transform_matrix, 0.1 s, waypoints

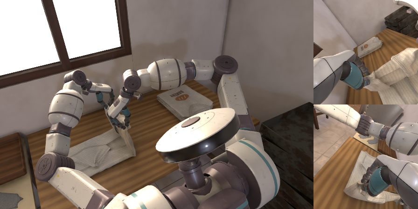R 653 43 221, 1 -18 -98, 15 97 -17, 0, tips 21 42 153, 31 59 154, 8 60 154. L 868 43 221, 0 -9 -100, -12 99 -9, 1, tips 22 -45 153, 32 -67 155, 6 -66 154. Base. Camera -186 318 962, 71 -40 -58, -52 -86 -3
right matrix: -0.989 0.147 0.007 0.653 0.143 0.974 -0.177 0.043 -0.033 -0.174 -0.984 0.221; gripper: 0.000; thumb: 0.021 0.042 0.153; index: 0.031 0.059 0.154; middle: 0.008 0.060 0.154
left matrix: -0.992 -0.123 -0.002 0.868 -0.122 0.988 -0.090 0.043 0.013 -0.089 -0.996 0.221; gripper: 0.001; thumb: 0.022 -0.045 0.153; index: 0.032 -0.067 0.155; middle: 0.006 -0.066 0.154
base: 0.000 0.000 0.000

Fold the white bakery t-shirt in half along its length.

right matrix: -0.990 0.143 0.008 0.650 0.140 0.976 -0.168 0.081 -0.032 -0.165 -0.986 0.223; thumb: 0.026 0.075 0.140; index: 0.028 0.040 0.144; middle: 0.007 0.050 0.148
left matrix: -0.992 -0.129 -0.005 0.866 -0.128 0.988 -0.088 0.080 0.016 -0.086 -0.996 0.223; gripper: 0.000; thumb: 0.025 -0.078 0.139; index: 0.029 -0.046 0.145; middle: 0.007 -0.056 0.149
base: -0.001 0.000 0.000
